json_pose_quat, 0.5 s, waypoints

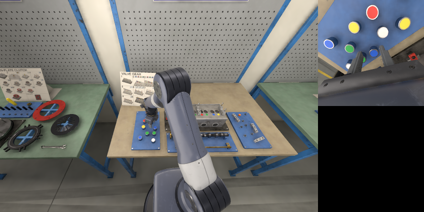R 484 205 67, -1 0 -100, 92 -39 -1, 44. Base. Head 0 48. Camera 20 154 778, 67 0 -74, 0 -100 0
{"arm": {"position": [0.484, 0.205, 0.067], "rotation": [0.004, -0.832, -0.554, 0.003], "gripper": 0.044}, "base": [0.000, 0.000, 0.000], "head": [0.001, 0.838]}

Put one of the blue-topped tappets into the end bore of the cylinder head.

{"arm": {"position": [0.481, 0.194, 0.061], "rotation": [0.005, -0.637, -0.771, 0.004]}, "head": [0.000, 0.837]}
